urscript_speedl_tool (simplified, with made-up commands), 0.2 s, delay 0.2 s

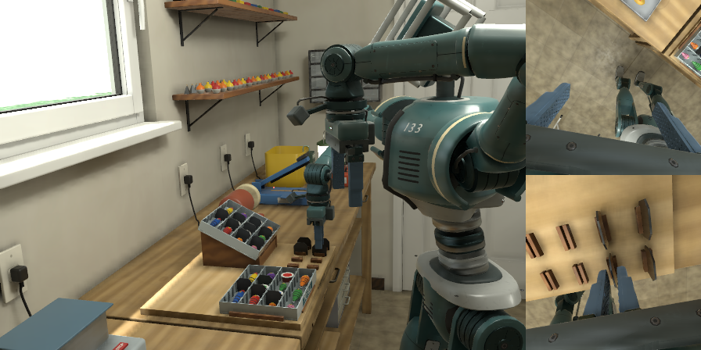R 140 546 1491, 0 100 0, 28 0 96, 12. L 130 227 875, 0 100 0, -8 0 100, 110. Base. Camera 603, -1 22 98, 100 5 0

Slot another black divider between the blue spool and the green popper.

right: speedl(in_tool([-0.001, 0.000, -0.002, 0.00, 0.00, 0.00]), a=5)
right: rq_move(255)
left: speedl(in_tool([0.000, 0.000, 0.000, 0.00, 0.00, 0.00]), a=5)
left: rq_move(0)
set_base([0.000, 0.000, 0.00])
